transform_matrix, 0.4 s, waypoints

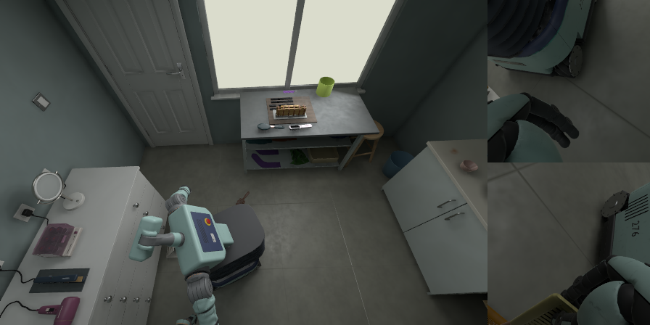R 242 -392 195, 35 -2 -94, -83 45 -32, 0, tips 12 34 104, 18 44 105, 3 47 105. L 362 343 350, 25 43 -87, 47 73 50, 30, tips 13 -18 104, 18 -60 105, 3 -61 105. Base. Camera -37 390 1996, -21 -53 -82, -91 42 -4
right matrix: -0.428 -0.834 0.349 0.242 -0.892 0.451 -0.018 -0.392 -0.142 -0.319 -0.937 0.195; gripper: 0.000; thumb: 0.012 0.034 0.104; index: 0.018 0.044 0.105; middle: 0.003 0.047 0.105
left matrix: -0.848 0.470 0.246 0.362 0.530 0.728 0.434 0.343 0.025 0.498 -0.867 0.350; gripper: 0.030; thumb: 0.013 -0.018 0.104; index: 0.018 -0.060 0.105; middle: 0.003 -0.061 0.105
base: 0.000 0.000 0.000

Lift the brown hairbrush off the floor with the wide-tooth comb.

right matrix: -0.428 -0.834 0.349 0.235 -0.892 0.451 -0.017 -0.389 -0.143 -0.318 -0.937 0.198; thumb: 0.013 0.043 0.101; index: 0.017 0.037 0.103; middle: 0.004 0.044 0.104
left matrix: -0.848 0.470 0.245 0.362 0.530 0.729 0.434 0.343 0.025 0.498 -0.867 0.350; gripper: 0.031; thumb: 0.013 -0.017 0.104
